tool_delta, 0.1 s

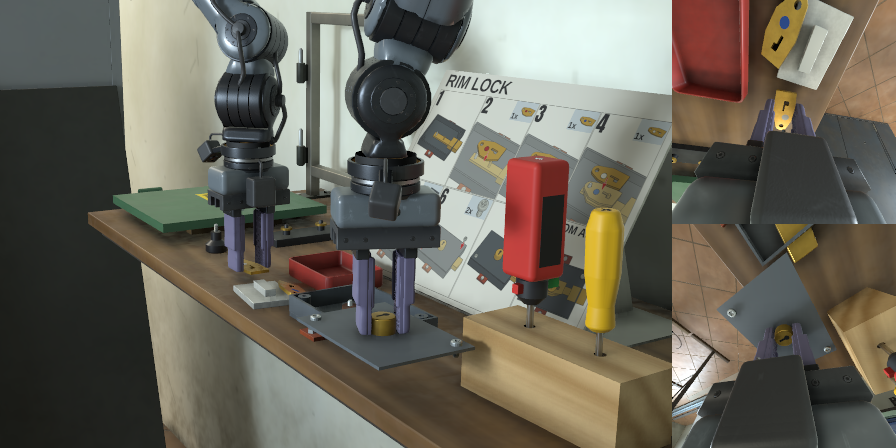R 47 297 871, 0 100 0, 99 0 13, 25. L -110 338 1224, 0 100 0, -86 0 -51, 28. Base. Camera 367, 0 23 97, 100 -1 0

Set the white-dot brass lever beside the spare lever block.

R499501498500500500475 L495500512500500500473 B500500500
